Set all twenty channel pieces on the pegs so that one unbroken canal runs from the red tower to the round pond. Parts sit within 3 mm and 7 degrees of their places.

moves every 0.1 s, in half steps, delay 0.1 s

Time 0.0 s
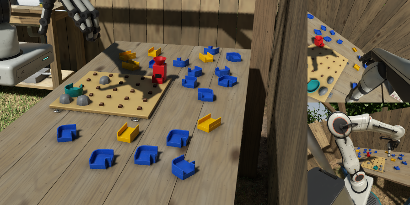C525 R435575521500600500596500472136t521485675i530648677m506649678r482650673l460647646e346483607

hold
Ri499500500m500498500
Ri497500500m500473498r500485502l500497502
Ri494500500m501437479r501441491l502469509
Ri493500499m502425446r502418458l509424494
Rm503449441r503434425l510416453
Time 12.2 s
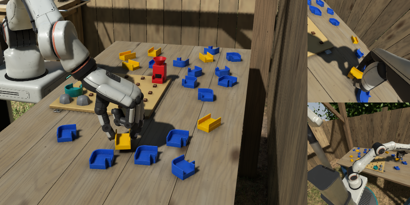C525 R474629473500600500600500503018t522539676i521596678m509561602r486557591l470556581e397543556

R494424542498552500500m500500495r500500496l501501496
R493444556500556500500m500500496r500501496
R493460562500556500500m500500496r500501496l500501497
R493470560498550500500m500500496r500501496l500501497
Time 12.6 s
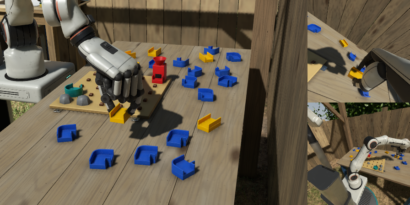C525 R473615482501600501593500463017t522540676i521596678m509561596r486557585l470557577e392526574

R493476558498546500500m500500496r499501496l500501497
R493484556500542502500m500501497l500501497
R493488554500540502500m500501497r499502498l500501498
R493492550500538502500
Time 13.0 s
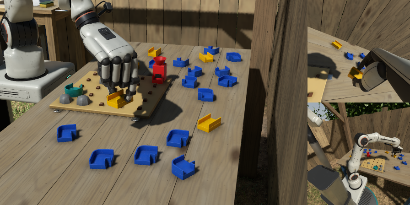C525 R472611494501600500574499433018t522540676i521596678m509562591r486558581l469559573e386516591

R494494548502536502500m500502498r500502499
R496496548502536502500
R496498548500536502500
R493502550500538504500
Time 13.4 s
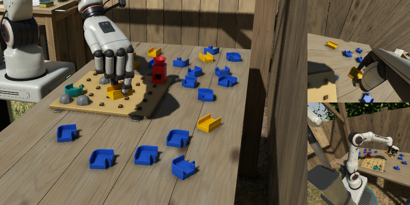C525 R471610504502600500553500415019t522540676i521596678m509564589r486560580l469559572e382513601

R493504552500540504500
R493508558500546502500
R491514564502552502500
R491522568502556502500
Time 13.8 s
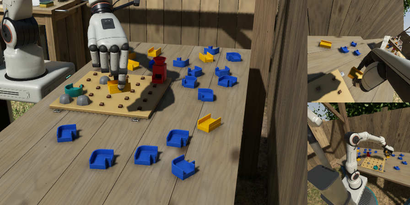C525 R469611517502600500522499402019t522540676i521596678m509564589r486560580l469559572e380511608

R492536570502564504500
R493548560502560504500
R496550534502538504500
R497538512502516504500
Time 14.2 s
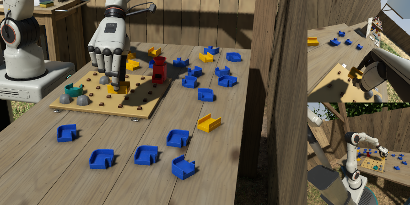C525 R468620530501600499477499403019t522540676i521596678m509564589r486560580l469559572e387512608

R498520502t499511498i502488498r500501499
hold
R498498500502500500500
R498498500
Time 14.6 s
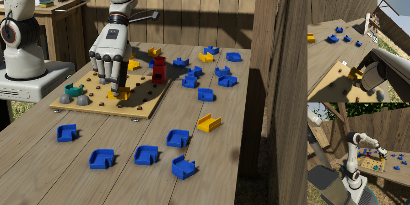C525 R468623531500600500475500403019t520539677i521595678m509564589r486561580l469559572e389513608

hold
Rt502512497
hold
hold
hold
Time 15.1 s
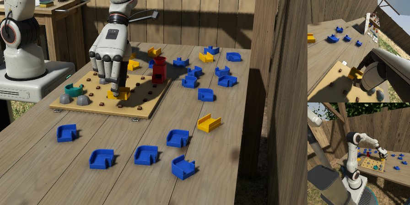C525 R468623530500600500475500403019t521540676i521596678m509564589r486561580l469559572e389513607

hold
R498500498
hold
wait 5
R502504500500502500500
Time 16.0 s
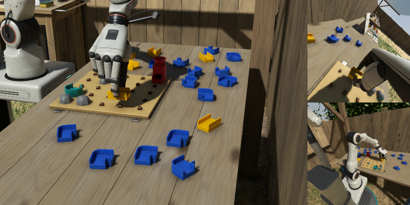C525 R468623530500600500475500403019t521540676i521596678m509564589r486561580l469559572e389513607

R504512500500504500500
R502522502
R500526502
R498526500
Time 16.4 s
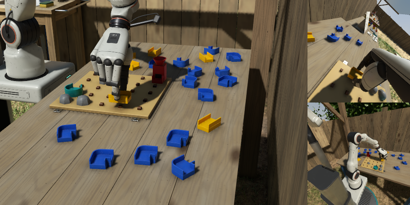C525 R468627530500600500473500404019t521540676i521596678m509564589r486561580l469559572e392514606

R498522500
R498518500
R498512502
R498506502
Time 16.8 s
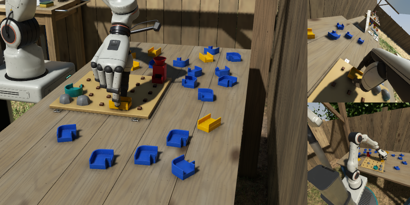C525 R468632530500600500473500404019t521540676i521596678m509564589r486561580l469559572e393515605

hold
R498500500
hold
Rt501509498i501491498
R498502500t500503499i500497499
Rt500499500i500501500
Rt500499500i500501500
R498500500t500499500i500502500
R498498500t500498500i500502500
